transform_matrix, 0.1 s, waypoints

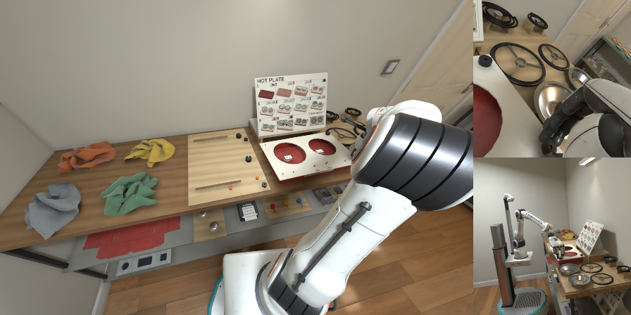R 510 -465 90, 1 -1 -100, 53 -85 1, 10, tips 10 50 174, 34 77 177, 9 86 178, -14 61 80, -31 59 73. Base. Head -5 45. Camera 23 149 621, 70 -6 -71, -9 -100 0
matrix: 0.850 0.527 0.005 0.510 0.527 -0.850 -0.007 -0.465 0.001 0.009 -1.000 0.090; gripper: 0.010; thumb: 0.010 0.050 0.174; index: 0.034 0.077 0.177; middle: 0.009 0.086 0.178; ring: -0.014 0.061 0.080; little: -0.031 0.059 0.073
base: 0.000 0.000 0.000
head: -0.087 0.787

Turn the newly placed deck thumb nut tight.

matrix: 0.855 0.519 -0.004 0.507 0.519 -0.855 -0.005 -0.468 -0.006 0.002 -1.000 0.090; gripper: 0.000; thumb: 0.010 0.049 0.174; index: 0.034 0.078 0.177; middle: 0.008 0.086 0.178; ring: -0.014 0.061 0.079; little: -0.030 0.059 0.073
head: -0.087 0.784
